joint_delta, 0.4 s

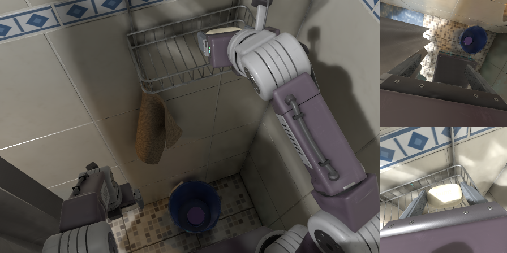R joints -16 -4 67 -21 69 -156, 477 -161 1205, 78 -13 -62, -16 -99 0, 84. L joints -3 14 130 0 36 3, 334 173 760, 0 0 -100, 0 -100 0, 110. Torso joints 469. Camera 73 57 1689, 43 -16 -89, -33 -94 0

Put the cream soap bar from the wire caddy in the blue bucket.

R487538341502618466496
